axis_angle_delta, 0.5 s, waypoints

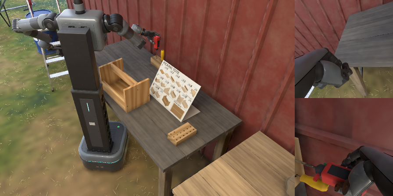R 521 -465 1017, -61 -65 -46, 73 -68 -2, 35, tips 17 21 123, 26 72 125, 6 72 125, -15 73 121. L 414 419 875, -9 -23 -97, -94 34 1, 0, tips 37 -63 103, 25 -43 64, 6 -41 65, -13 -38 59. Base. Camera -1440 -613 2048, 75 9 -66, 11 -99 -1

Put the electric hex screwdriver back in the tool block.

right position: 0.0 0.0 -1.1; rotation: -0.77 0.54 0.33 0.1; gripper: 2.0; thumb: 0.7 5.1 -2.5; index: -0.3 -3.2 -1.2; middle: 0.0 -1.8 -0.7; ring: -0.2 -0.6 -0.1
left position: 0.0 0.0 0.0; gripper: 0.1; thumb: -0.1 -0.2 -0.1; index: 0.0 0.0 0.1; middle: 0.0 0.0 0.0; ring: 0.0 0.0 0.0
base: 0.0 0.0 0.0
